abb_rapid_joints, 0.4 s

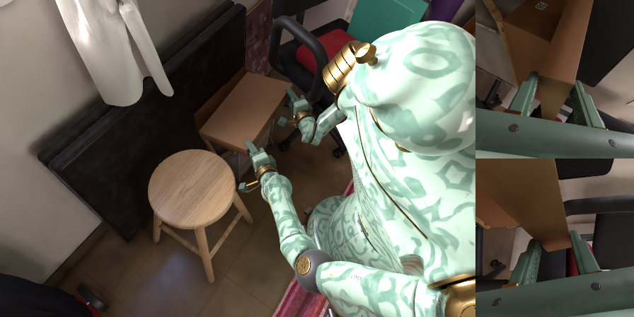R joints -30 30 0 107 -25 -110 -107, 178 -571 490, 9 -99 -12, 14 -10 99, 39. L joints 63 -23 -107 53 113 15 23, 377 -363 480, 16 -94 -29, 17 -26 95, 42. Torso joints 25. Camera 537 207 1347, -11 -53 -84, -98 20 0
T_ROB_R: MoveAbsJ [-30.5,29.6,-0.5,107.1,-25.3,-109.7,-107.1], vmax, fine, tool0;
T_ROB_R: g_MoveTo 39.1;
T_ROB_L: MoveAbsJ [62.8,-22.7,-107.3,52.9,113.0,14.6,22.8], vmax, fine, tool0;
T_ROB_L: g_MoveTo 42.1;
Set_torso [25.2];

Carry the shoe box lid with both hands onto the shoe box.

T_ROB_R: MoveAbsJ [-30.3,29.5,-0.4,107.0,-25.0,-109.7,-107.4], vmax, fine, tool0;
T_ROB_R: g_MoveTo 32.5;
T_ROB_L: MoveAbsJ [63.6,-23.0,-108.3,52.2,115.0,14.5,22.1], vmax, fine, tool0;
T_ROB_L: g_MoveTo 59.7;
